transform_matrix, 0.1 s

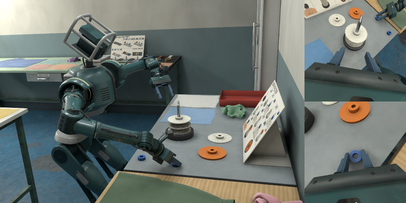R 544 -311 17, 46 54 -71, 76 -65 0, 35. L 411 115 182, 45 -55 -70, -77 -63 0, 62. Base. Camera 823 -1546 712, -27 91 -31, 96 27 -6
right matrix: 0.456 0.764 0.456 0.544 0.544 -0.646 0.536 -0.311 0.704 0.004 -0.710 0.017; gripper: 0.035
left matrix: 0.445 -0.775 0.450 0.411 -0.544 -0.632 -0.552 0.115 0.712 0.001 -0.702 0.182; gripper: 0.062
base: 0.000 0.000 0.000

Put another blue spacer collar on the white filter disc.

right matrix: 0.457 0.764 0.455 0.544 0.545 -0.645 0.536 -0.311 0.703 0.003 -0.711 0.021; gripper: 0.030
